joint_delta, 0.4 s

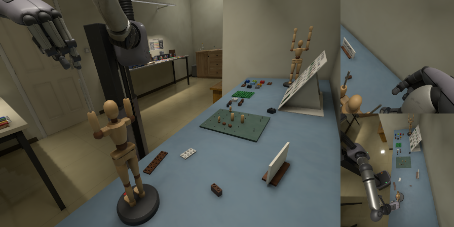R joints 155 52 -94 52 67 -84 -76, 208 -675 1134, 8 24 -97, 92 -40 -2, 15, tips 13 20 105, 12 58 106, 5 36 62, -9 34 55. Torso joints 827. Base. Camera 432 -922 1143, -22 89 -40, 98 18 -12

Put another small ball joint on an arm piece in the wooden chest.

R454313568792515560361500t500501500i500500500m500500500r500500500 B500500500
